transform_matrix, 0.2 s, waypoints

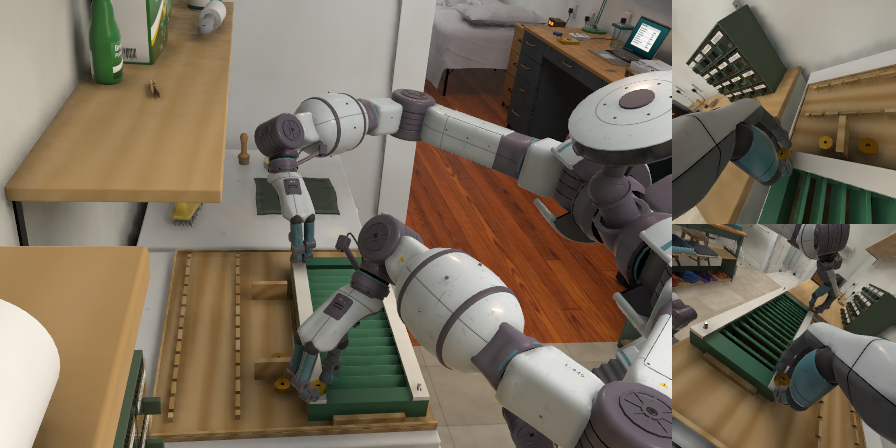R 747 -170 78, -2 5 -100, -13 99 5, 23, tips 21 36 153, 33 80 154, 9 80 154. L 743 239 78, 3 4 -100, -77 -63 -5, 17, tips 22 -42 151, 33 -78 154, 8 -82 154. Base. Camera 873 1059 825, -14 -87 -48, -99 12 7
right matrix: -0.991 -0.132 -0.018 0.747 -0.132 0.990 0.050 -0.170 0.011 0.052 -0.999 0.078; gripper: 0.023; thumb: 0.021 0.036 0.153; index: 0.033 0.080 0.154; middle: 0.009 0.080 0.154
left matrix: 0.636 -0.771 0.026 0.743 -0.772 -0.635 0.040 0.239 -0.014 -0.046 -0.999 0.078; gripper: 0.017; thumb: 0.022 -0.042 0.151; index: 0.033 -0.078 0.154; middle: 0.008 -0.082 0.154
base: 0.000 0.000 0.000

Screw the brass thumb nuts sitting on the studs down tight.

right matrix: -0.996 0.094 -0.006 0.745 0.094 0.994 0.053 -0.169 0.011 0.052 -0.999 0.080; gripper: 0.004; thumb: 0.023 0.052 0.148; index: 0.032 0.073 0.152; middle: 0.008 0.073 0.151
left matrix: 0.454 -0.890 0.033 0.741 -0.891 -0.453 0.025 0.240 -0.007 -0.041 -0.999 0.079; gripper: 0.002; thumb: 0.023 -0.057 0.147; index: 0.032 -0.069 0.152; middle: 0.008 -0.072 0.152
